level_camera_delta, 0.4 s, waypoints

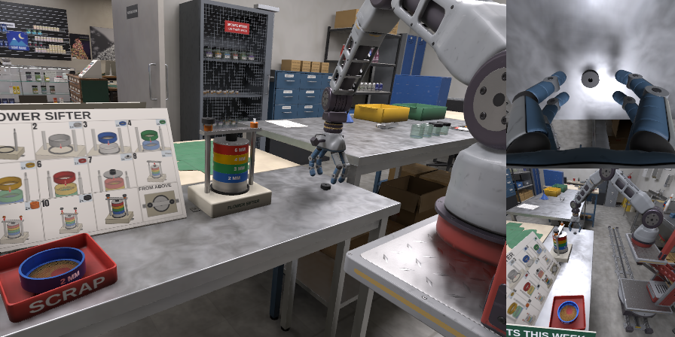R 266 330 1043, 0 100 0, -60 0 80, 72, tips 19 -43 146, 18 44 146, -18 44 146, -18 -44 147. Base. Camera 382, 2 29 96, 100 -6 0

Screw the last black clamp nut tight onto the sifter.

R500533500500500500468t500517500i500482500m500482500r500518500 B500500500
